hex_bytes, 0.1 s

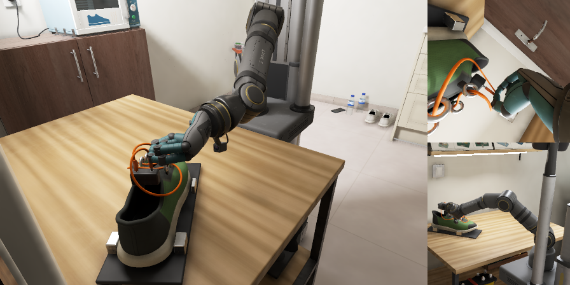R -116 221 371, -98 13 -14, 13 -9 -99, 0, tips 14 33 91, 16 43 92, 6 38 53. Base. Camera 1193, -2 48 87, 100 4 0

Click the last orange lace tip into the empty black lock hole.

8187FC7FC800800800FFF800800800800800800800800800800800800
